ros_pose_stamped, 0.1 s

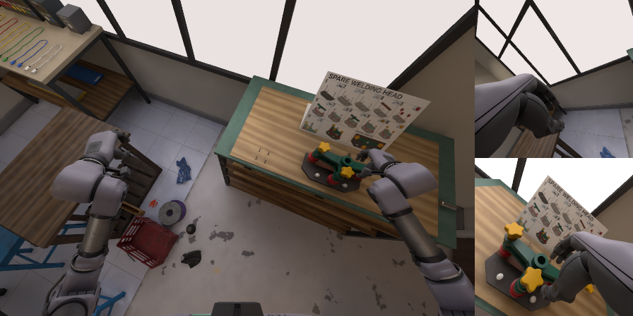R 429 -463 221, -1 0 -100, 94 -34 0, 54, tips 14 12 124, 24 81 125, 5 81 125, -11 40 65, -27 37 59. L 469 380 312, 34 7 -94, -92 -19 -34, 27, tips 15 -26 125, 22 -68 126, 5 -67 125, -11 -40 66, -27 -38 59. Base. Head 0 69. Camera 216 0 854, 36 0 -93, 0 -100 0
right_pose: {position: {x: 0.4288, y: -0.4629, z: 0.2212}, orientation: {x: -0.820, y: -0.573, z: 0.004, w: 0.000}}
right_gripper: {position: 0.0543}
right_thumb: {thumb_x: 0.0142, thumb_y: 0.0120, thumb_z: 0.1238}
right_index: {index_x: 0.0236, index_y: 0.0814, index_z: 0.1252}
right_middle: {middle_x: 0.0050, middle_y: 0.0812, middle_z: 0.1252}
right_ring: {ring_x: -0.0113, ring_y: 0.0396, ring_z: 0.0654}
right_little: {little_x: -0.0270, little_y: 0.0375, little_z: 0.0591}
left_pose: {position: {x: 0.4692, y: 0.3801, z: 0.3123}, orientation: {x: -0.762, y: 0.623, z: -0.110, w: 0.135}}
left_gripper: {position: 0.0268}
left_thumb: {thumb_x: 0.0147, thumb_y: -0.0257, thumb_z: 0.1246}
left_index: {index_x: 0.0223, index_y: -0.0677, index_z: 0.1257}
left_middle: {middle_x: 0.0050, middle_y: -0.0673, middle_z: 0.1251}
left_ring: {ring_x: -0.0113, ring_y: -0.0402, ring_z: 0.0662}
left_little: {little_x: -0.0271, little_y: -0.0377, little_z: 0.0592}
base: {forward: 0.0000, left: 0.0000, turn_left: 0.000}
head: {pan: 0.002, tilt: 1.198}

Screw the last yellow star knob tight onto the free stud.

right_pose: {position: {x: 0.4374, y: -0.4944, z: 0.2111}, orientation: {x: -0.838, y: -0.546, z: 0.000, w: -0.002}}
right_gripper: {position: 0.0542}
right_thumb: {thumb_x: 0.0152, thumb_y: 0.0120, thumb_z: 0.1238}
right_index: {index_x: 0.0238, index_y: 0.0815, index_z: 0.1251}
right_middle: {middle_x: 0.0050, middle_y: 0.0810, middle_z: 0.1252}
right_ring: {ring_x: -0.0115, ring_y: 0.0397, ring_z: 0.0650}
right_little: {little_x: -0.0273, little_y: 0.0375, little_z: 0.0589}
left_pose: {position: {x: 0.4691, y: 0.3797, z: 0.3121}, orientation: {x: -0.762, y: 0.623, z: -0.110, w: 0.135}}
left_gripper: {position: 0.0274}
left_thumb: {thumb_x: 0.0148, thumb_y: -0.0257, thumb_z: 0.1247}
left_index: {index_x: 0.0220, index_y: -0.0677, index_z: 0.1257}
left_middle: {middle_x: 0.0050, middle_y: -0.0674, middle_z: 0.1251}
left_ring: {ring_x: -0.0114, ring_y: -0.0402, ring_z: 0.0663}
left_little: {little_x: -0.0273, little_y: -0.0376, little_z: 0.0593}
base: {forward: 0.0000, left: -0.0001, turn_left: 0.000}
